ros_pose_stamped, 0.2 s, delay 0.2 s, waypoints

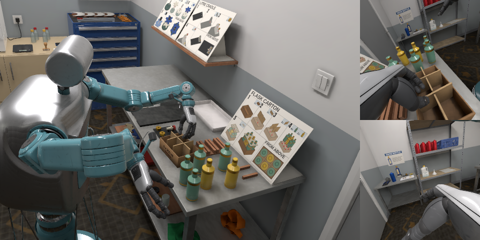R 456 -308 221, 77 -15 -61, -19 -98 0, 96, tips 15 -12 123, 21 106 124, 4 106 125. L 560 248 95, -32 -15 -94, -52 85 4, 20, tips 15 -29 124, 21 -64 125, 5 -65 125. Base. Camera 387 -973 872, 11 86 -49, 99 -8 8
right_pose: {position: {x: 0.4560, y: -0.3083, z: 0.2214}, orientation: {x: 0.894, y: -0.084, z: 0.437, w: 0.043}}
right_gripper: {position: 0.0960}
right_thumb: {thumb_x: 0.0150, thumb_y: -0.0120, thumb_z: 0.1231}
right_index: {index_x: 0.0212, index_y: 0.1056, index_z: 0.1243}
right_middle: {middle_x: 0.0040, middle_y: 0.1063, middle_z: 0.1253}
left_pose: {position: {x: 0.5602, y: 0.2477, z: 0.0947}, orientation: {x: 0.270, y: -0.946, z: 0.028, w: 0.177}}
left_gripper: {position: 0.0203}
left_thumb: {thumb_x: 0.0150, thumb_y: -0.0292, thumb_z: 0.1241}
left_index: {index_x: 0.0212, index_y: -0.0642, index_z: 0.1253}
left_middle: {middle_x: 0.0046, middle_y: -0.0648, middle_z: 0.1252}
base: {forward: 0.0000, left: 0.0000, turn_left: 0.000}

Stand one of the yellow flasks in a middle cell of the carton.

right_pose: {position: {x: 0.4559, y: -0.3084, z: 0.2213}, orientation: {x: 0.892, y: -0.085, z: 0.442, w: 0.042}}
left_pose: {position: {x: 0.5753, y: 0.2050, z: 0.1466}, orientation: {x: 0.382, y: -0.896, z: 0.073, w: 0.216}}
left_gripper: {position: 0.0581}
left_thumb: {thumb_x: 0.0150, thumb_y: -0.0099, thumb_z: 0.1242}
left_index: {index_x: 0.0212, index_y: -0.0830, index_z: 0.1253}
left_middle: {middle_x: 0.0046, middle_y: -0.0834, middle_z: 0.1253}
base: {forward: -0.0001, left: -0.0001, turn_left: 0.000}
